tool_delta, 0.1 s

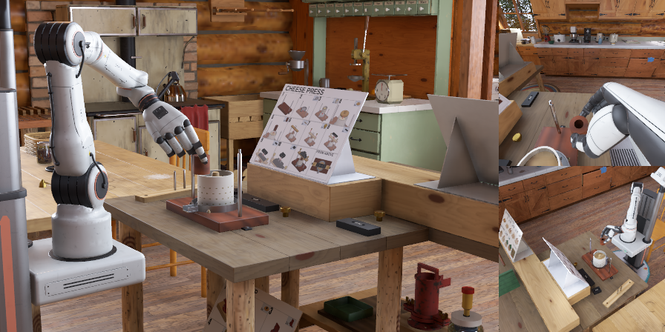R -141 359 2068, 53 83 18, 33 -1 -94, 22, tips 22 37 176, 22 97 178, 9 64 90, -14 60 80, -31 59 72. Base. Camera 567, 0 18 98, 100 0 0

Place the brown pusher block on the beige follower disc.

R533450500509500488485t502529492i504471491m500499500r500500500l501500500 B500500500
